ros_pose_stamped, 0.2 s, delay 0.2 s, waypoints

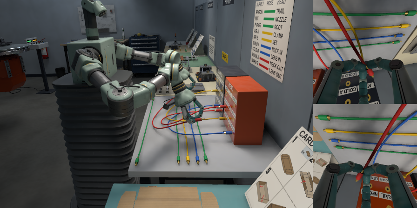R 546 -326 111, 42 -17 -89, 47 88 6, 4, tips 0 -14 133, 5 4 131, -5 8 131. L 545 122 115, 42 18 -89, -46 89 -4, 3, tips 0 13 134, 6 -4 131, -4 -8 131. Camera 464 -1283 553, -8 93 -35, 100 7 -5
right_pose: {position: {x: 0.5465, y: -0.3260, z: 0.1109}, orientation: {x: 0.242, y: 0.942, z: -0.030, w: 0.232}}
right_gripper: {position: 0.0038}
right_thumb: {thumb_x: 0.0000, thumb_y: -0.0140, thumb_z: 0.1335}
right_index: {index_x: 0.0050, index_y: 0.0037, index_z: 0.1306}
right_middle: {middle_x: -0.0051, middle_y: 0.0078, middle_z: 0.1310}
left_pose: {position: {x: 0.5452, y: 0.1220, z: 0.1149}, orientation: {x: -0.237, y: 0.943, z: 0.036, w: 0.232}}
left_gripper: {position: 0.0032}
left_thumb: {thumb_x: 0.0000, thumb_y: 0.0133, thumb_z: 0.1335}
left_index: {index_x: 0.0055, index_y: -0.0036, index_z: 0.1310}
left_middle: {middle_x: -0.0043, middle_y: -0.0078, middle_z: 0.1313}

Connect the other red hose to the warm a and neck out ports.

right_pose: {position: {x: 0.6036, y: -0.2560, z: 0.0763}, orientation: {x: 0.109, y: 0.973, z: 0.030, w: 0.201}}
right_gripper: {position: 0.0000}
right_thumb: {thumb_x: 0.0000, thumb_y: 0.0014, thumb_z: 0.1229}
right_index: {index_x: -0.0090, index_y: -0.0053, index_z: 0.1176}
right_middle: {middle_x: 0.0089, middle_y: -0.0052, middle_z: 0.1180}
left_pose: {position: {x: 0.6012, y: 0.0131, z: 0.1179}, orientation: {x: -0.109, y: 0.973, z: -0.025, w: 0.201}}
left_gripper: {position: 0.0093}
left_thumb: {thumb_x: 0.0000, thumb_y: -0.0066, thumb_z: 0.1185}
left_index: {index_x: -0.0144, index_y: 0.0083, index_z: 0.1109}
left_middle: {middle_x: 0.0137, middle_y: 0.0082, middle_z: 0.1113}
